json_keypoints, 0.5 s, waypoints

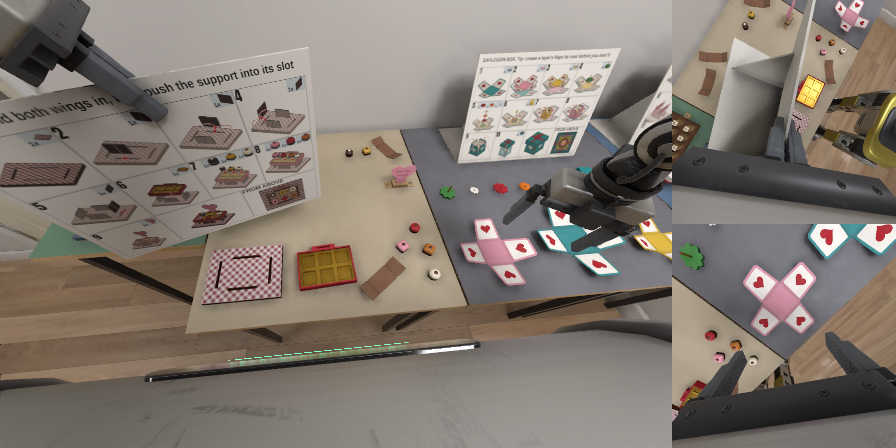R 291 -419 973, 0 0 -100, -57 -82 0, 110. L 394 192 1188, 13 -40 -91, -95 -31 0, 3. Base. Head -5 58. Camera 110 -6 1343, 53 -5 -85, -9 -100 0
{"right": {"points": [290.9, -419.0, 1092.6, 328.1, -366.2, 972.4, 253.6, -472.7, 972.7]}, "left": {"points": [377.7, 240.3, 1297.1, 382.8, 188.4, 1188.4, 404.5, 195.4, 1188.5]}, "base": [0.0, 0.0, 0.000], "head": [-0.088, 1.011]}

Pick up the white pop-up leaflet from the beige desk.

{"right": {"points": [289.5, -419.1, 1093.0, 327.0, -366.2, 972.9, 252.5, -472.7, 973.1]}, "left": {"points": [375.8, 240.5, 1298.6, 382.7, 189.1, 1189.9, 401.7, 195.3, 1190.1]}, "base": [-131.4, 0.1, -0.002]}
